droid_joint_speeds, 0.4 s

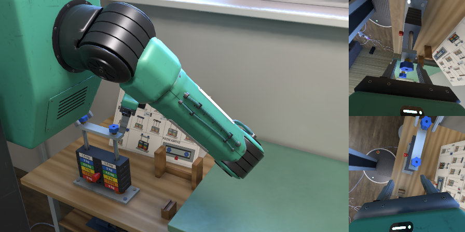R joints 32 28 -60 126 50 -92 142, 374 -19 340, -1 35 -94, 92 38 13, 75. L joints -4 30 -11 119 64 -90 118, 399 183 285, -1 -61 -79, 100 -1 -1, 56. Torso joints 913. Base. Camera -443 -647 920, 77 42 -48, 48 -88 -1

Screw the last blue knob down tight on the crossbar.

[0.00, 0.00, 0.00, 0.00, 0.00, 0.00, 0.00, 0.32, 0.19, 0.01, -0.31, 0.15, -0.58, -0.29, 0.48, 0.49, 0.000, 0.000, 0.000, 0.000]
